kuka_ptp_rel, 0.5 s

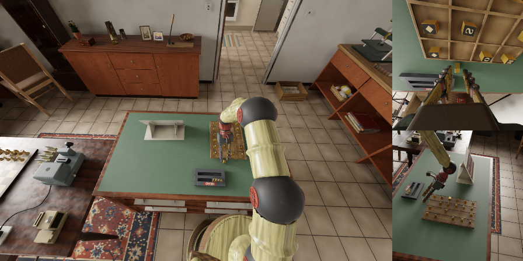R joints -16 41 26 78 -2 64 -2, 517 129 49, -47 -17 -86, 34 -94 0, 29. Torso joints 260. Base. Camera 51 212 943, 58 14 -81, 23 -97 0

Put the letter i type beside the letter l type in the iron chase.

PTP_REL {A1 -0.12, A2 1.21, A3 0.30, A4 -0.69, A5 0.05, A6 -0.81, A7 0.10}
